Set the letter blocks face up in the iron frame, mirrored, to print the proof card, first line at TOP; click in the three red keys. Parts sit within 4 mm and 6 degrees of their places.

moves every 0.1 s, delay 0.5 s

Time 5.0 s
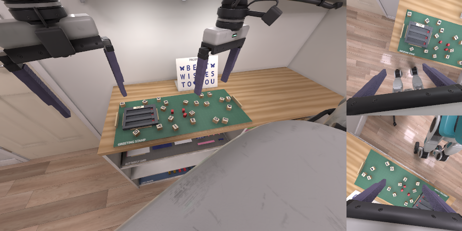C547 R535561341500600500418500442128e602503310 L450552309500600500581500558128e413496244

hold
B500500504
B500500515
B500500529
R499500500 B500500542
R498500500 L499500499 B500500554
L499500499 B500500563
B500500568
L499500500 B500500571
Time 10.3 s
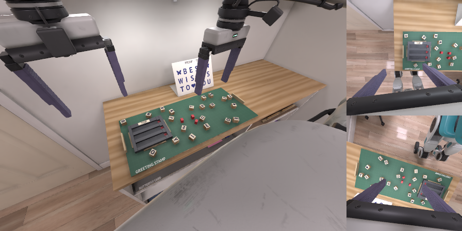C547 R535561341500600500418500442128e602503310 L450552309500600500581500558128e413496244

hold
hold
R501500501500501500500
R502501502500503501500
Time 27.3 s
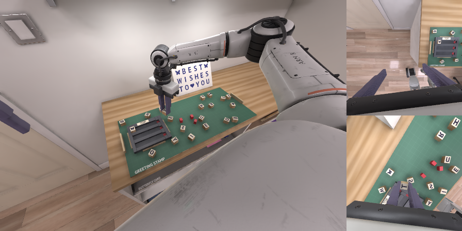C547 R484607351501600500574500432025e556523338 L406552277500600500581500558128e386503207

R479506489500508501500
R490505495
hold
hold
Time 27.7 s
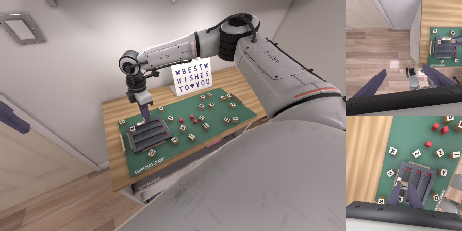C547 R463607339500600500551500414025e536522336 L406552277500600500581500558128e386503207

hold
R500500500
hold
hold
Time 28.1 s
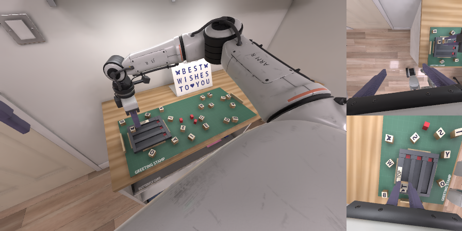C547 R457609336500600500545500411025e530523335 L406552277500600500581500558128e386503207

R500508499
R499515499
R498515499
R498512499
R498508499
R498505500500501500510
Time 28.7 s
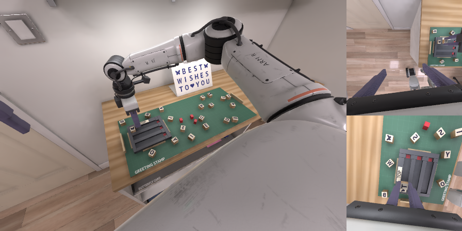C547 R457610336500600500545500411025e530524335 L406552277500600500581500558128e386503207

R499502500500501499507
hold
hold
hold
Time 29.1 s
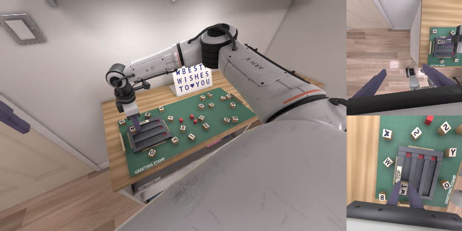C547 R456615336500600500545500411025e528527335 L406552277500600500581500558128e386503207

hold
hold
hold
R500485500
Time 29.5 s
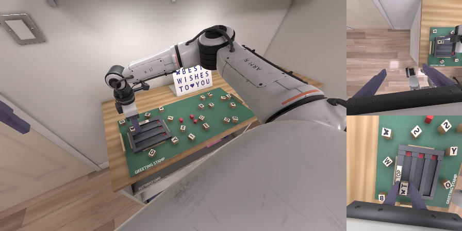C547 R456616336501600500544500410032e528527335 L406552277500600500581500558128e386503207

R503473502500499500504
R519480509500496500500
R537493517499493500500
R551500524499490500500
R559500528500488500500e557497505
R562500529500488500500
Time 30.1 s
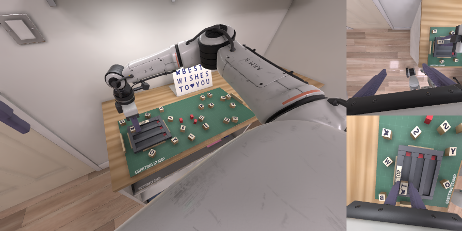C547 R456611336500600500545500410032e529524335 L406552277500600500581500558128e386503207

R562500529500488500500
R562501529500487499500
R562500530500487499500
R561500530500488499500
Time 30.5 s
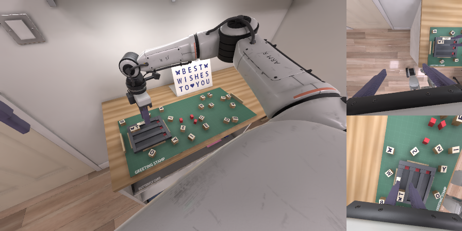C547 R474608344500600500555500417036e550523338 L406552277500600500581500558128e386503207

R562500529500488499500e541506485
R562500529500488499500e536505484
R562500529500488499500e533506483
R561500529500487499500
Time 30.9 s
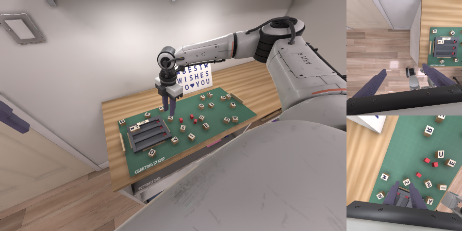C547 R501608357499600500570501429036e575525335 L406552277500600500581500558128e386503207

R561500530500487499500
R562500530500488499500
R561500529501488500500
R558500527501488500500
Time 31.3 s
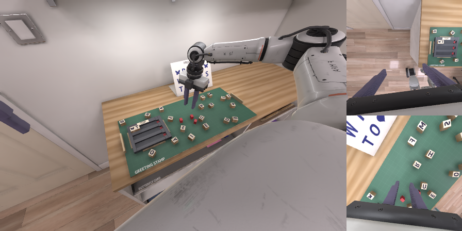C547 R529608370500600500582500443036e592528328 L406552277500600500581500558128e386503207

R552502525501489499500
R538509519501492499500
R524515513501495499500
R511511507500497499500
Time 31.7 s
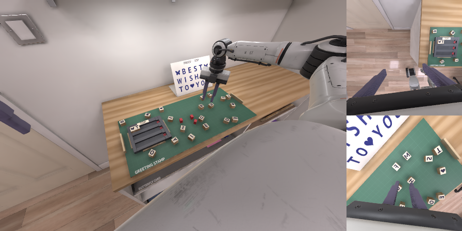C547 R556608384500600499591500460036e600532323 L406552277500600500581500558128e386503207

R503504503
hold
hold
hold
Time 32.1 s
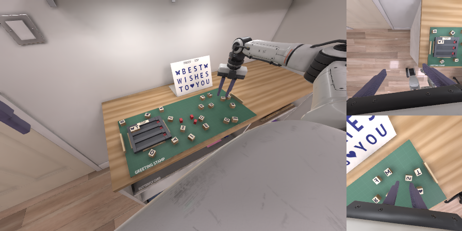C547 R576611393499600500596501473036e600534323 L406552277500600500581500558128e386503207

R500508501
R500515501501501500500
R500513500
R500506500500500500485
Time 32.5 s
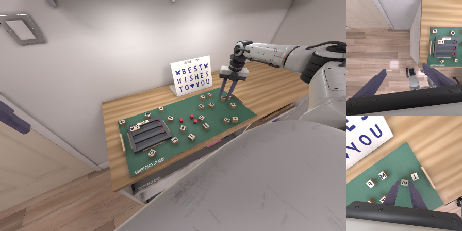C547 R578613394500600499597500475036e599534323 L406552277500600500581500558128e386503207

R500502500
hold
hold
hold
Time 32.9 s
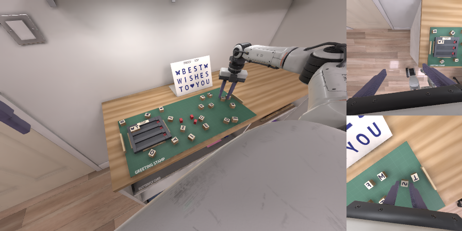C547 R578617394500600500597500474036e599535323 L406552277500600500581500558128e386503207

hold
R500496500
R500479500e501492498
R497463499500499500500
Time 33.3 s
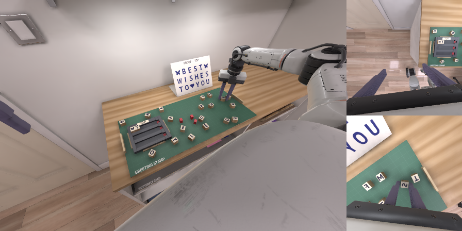C547 R578618394500600500597500474025e599535324 L406552277500600500581500558128e386503207

R482472491500490500500
R465491483499480500500
R452500478499473500500
R444500474500468500500
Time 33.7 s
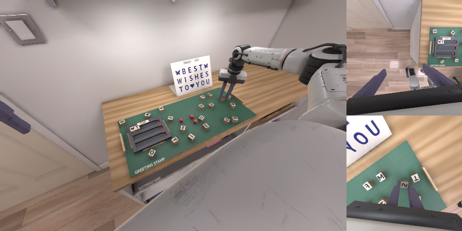C547 R578614394500600500597500474025e599533323 L406552277500600500581500558128e386503207

R441500471500467500500
R441501471499467501500e486494510
R440501472499466501500e480490513
R440500472499467501500
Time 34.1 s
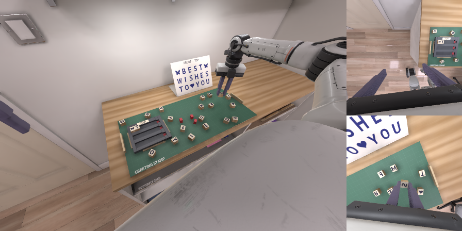C547 R565607388500600500600500500025e600531322 L406552277500600500581500558128e386503207

R441500472499467500500
R441500472499467500500
R441500472499467501500
R441500472500467501500
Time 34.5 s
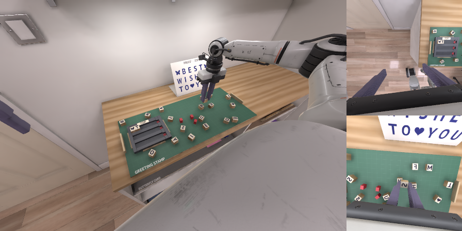C547 R538607375501600501587499550025e594529326 L406552277500600500581500558128e386503207

R441500472500467501500e457493512
R441500473500467501500e452493510
R442500473499467501500e450497507
R442500472499467501500
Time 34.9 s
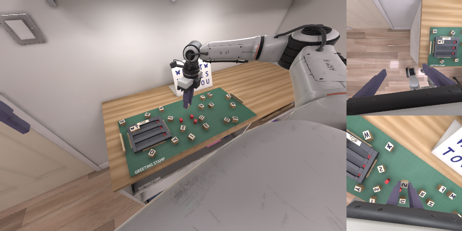C547 R512607363501600500551500586025e580526334 L406552277500600500581500558128e386503207

R445500474500469501500
R450500477501472501500
R463503483500479501500
R477506489500487500500
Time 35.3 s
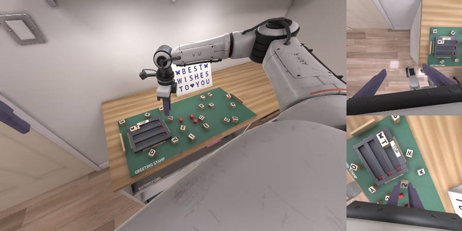C547 R486607350501600500501500600025e558524338 L406552277500600500581500558128e386503207

R489505495500494501500
hold
hold
R500500501500500500500
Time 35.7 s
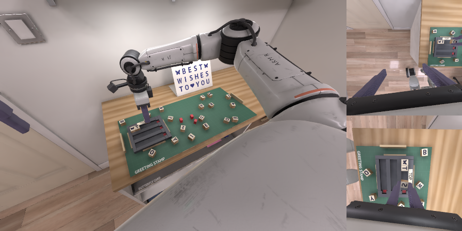C547 R465607340501600500460500592025e538525337 L406552277500600500581500558128e386503207

hold
hold
hold
R500508500
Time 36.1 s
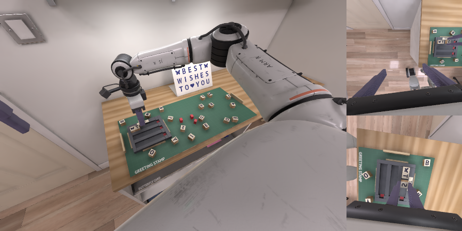C547 R462608339500600500455500589025e536526337 L406552277500600500581500558128e386503207

R501516500
R500516499
R499511499
R498508499
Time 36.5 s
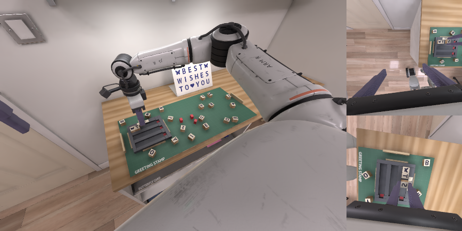C547 R462608339500600500455500589025e535526337 L406552277500600500581500558128e386503207

R498505499500500500510
R499502500500500500507
hold
hold
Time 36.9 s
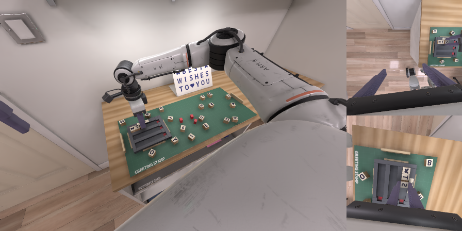C547 R462615338500600500455500589025e535529337 L406552277500600500581500558128e386503207

hold
hold
hold
hold
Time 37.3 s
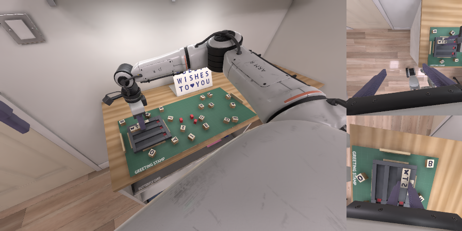C547 R461616338500600500455500589025e534530337 L406552277500600500581500558128e386503207

R500485499
R503472500500500500504
R518479500e519485502
R536494500
R549500501
R557500501
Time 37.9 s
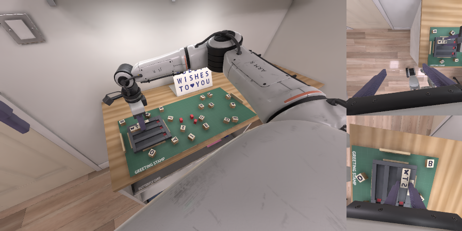C547 R461615338500600500455500589032e534529337 L406552277500600500581500558128e386503207

R560500501
R561500500
R561500500
R561500501e558504481
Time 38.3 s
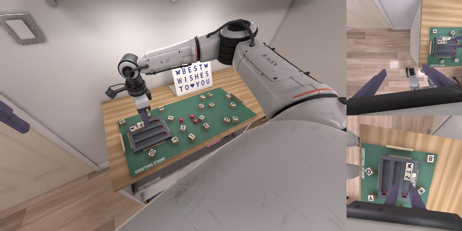C547 R472608338500600500455499589036e549525338 L406552277500600500581500558128e386503207

R561500501
R560500501
R557501500
R552502501
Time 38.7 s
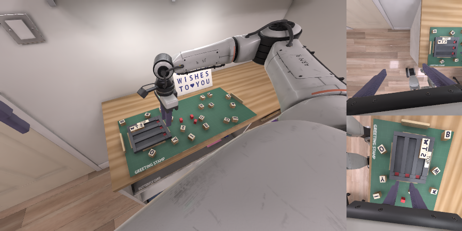C547 R499608339499600500455499589036e576526335 L406552277500600500581500558128e386503207

R539509501
R525515501
R513512501
R504505501
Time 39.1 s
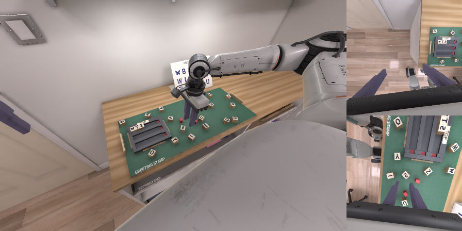C547 R525608339499600500455499589036e601532322 L406552277500600500581500558128e386503207

R501501500
hold
hold
R500507500
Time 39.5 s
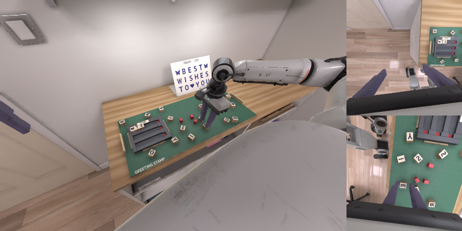C547 R540613339499600500455500589036e610536313 L406552277500600500581500558128e386503207

R500514500
R501512500
R500506500500499500485
hold
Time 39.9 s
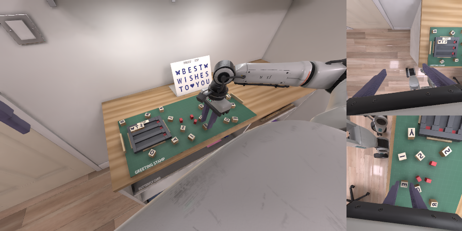C547 R540613339500600500455500589036e610536313 L406552277500600500581500558128e386503207

R500501500
hold
R500500500
hold
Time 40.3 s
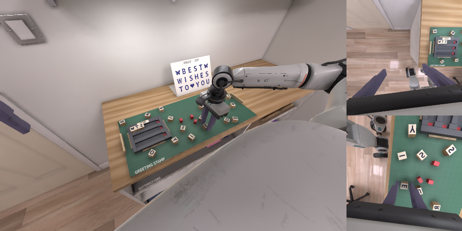C547 R540618339500600500455500589036e610536314 L406552277500600500581500558128e386503207

R500496500
R500478500
R498463500500503500500
R487473500500516500500
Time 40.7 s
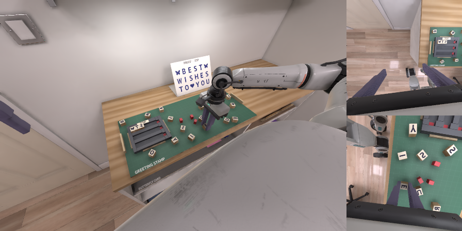C547 R540618339500600500454500589025e610536314 L406552277500600500581500558128e386503207

R475491501500530499500
R465500502500542499500e471485527
R460501501500549501500e466484527
R458499501500551501500
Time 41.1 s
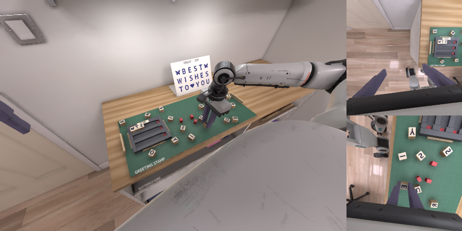C547 R540609339500600500456499590025e611536313 L406552277500600500581500558128e386503207

R458500501500552501500
R458500501501552501500
R458500501501552501500e460490517
R458500501500552501500e458491515
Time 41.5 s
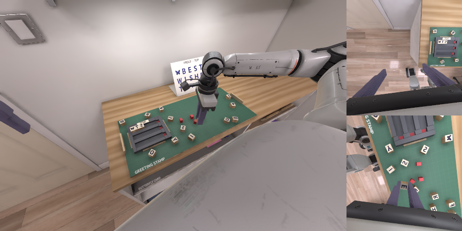C547 R526607340501600500514500599025e598530324 L406552277500600500581500558128e386503207

R458500502500552501500e459493512
R458500501501552501500e460493509
R458500501501552500500
R459499501500552500500
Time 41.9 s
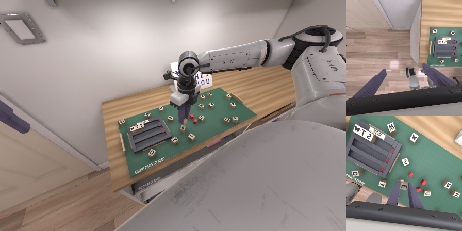C547 R507607340501600500581499559025e580525333 L406552277500600500581500558128e386503207

R459500502500551501500
R461500501501548501500
R465501501501544500500
R474503501500533500500e473498497
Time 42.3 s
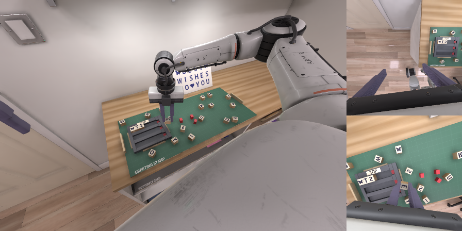C547 R488607340501600500599499484025e561523338 L406552277500600500581500558128e386503207

R483506500500521501500
R492504501501511501500
R498502500
hold
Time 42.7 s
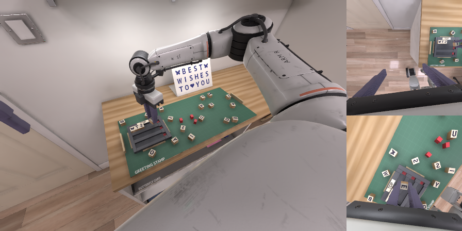C547 R471607341501600500562500422025e544523338 L406552277500600500581500558128e386503207

R500500500
hold
hold
hold
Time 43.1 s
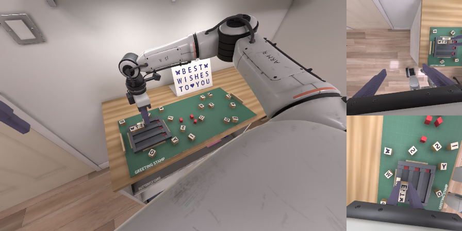C547 R467609341500600500545500411025e539522337 L406552277500600500581500558128e386503207

R500508500
R500515500
R499516499
R498511499
R498508499
R498505500500500500510
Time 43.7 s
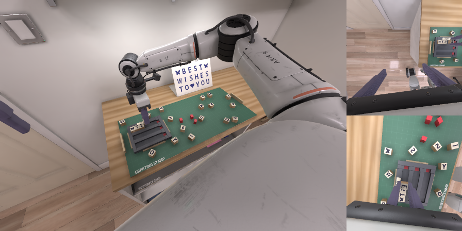C547 R467610341500600500545500411025e539523337 L406552277500600500581500558128e386503207

R499503500500500500507
hold
hold
hold
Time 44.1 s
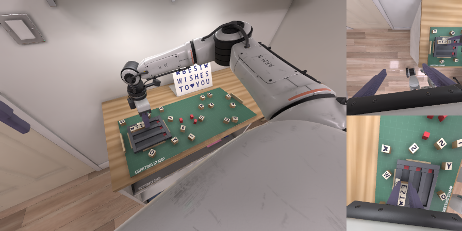C547 R466615341500600500545500411025e538526337 L406552277500600500581500558128e386503207

hold
hold
hold
R500484500
